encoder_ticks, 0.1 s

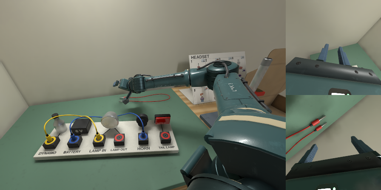R joints 99 66 -113 97 29 -40 -69, 632 -413 107, 85 -17 -49, 42 78 46, 110. L joints 144 16 -122 117 76 -91 -58, 484 139 298, 76 48 -43, 53 -85 0, 31. Torso joints 263. Base. Head -43 32. Camera 95 -61 453, 62 -58 -53, -68 -73 0
3170,2796,757,3146,2379,1595,1265,110,3687,2225,656,3381,2913,1015,1391,31,263,0,0,2048,1560,2411

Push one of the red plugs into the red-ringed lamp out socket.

3177,2787,757,3139,2422,1578,1263,70,3687,2225,656,3381,2913,1015,1391,31,263,0,0,2048,1560,2411
